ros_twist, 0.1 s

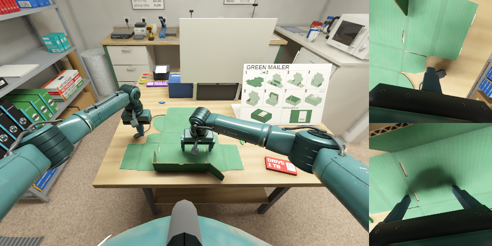R 534 -54 16, 17 0 -99, 1 100 0, 105. L 601 196 42, -1 -2 -100, 0 100 -3, 0. Base. Head 0 43. Camera 110 0 560, 73 0 -68, 0 -100 0

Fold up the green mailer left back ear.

right_twist: {linear: {x: 0.000, y: 0.000, z: 0.000}, angular: {x: 0.00, y: 0.00, z: 0.00}}
right_gripper: {position: 0.105}
left_twist: {linear: {x: 0.005, y: -0.007, z: -0.069}, angular: {x: 0.03, y: -0.01, z: 0.02}}
left_gripper: {position: 0.000}
cmd_vel: {linear: {x: 0.000, y: 0.000}, angular: {z: 0.00}}
head: {pan: 0.00, tilt: 0.00}
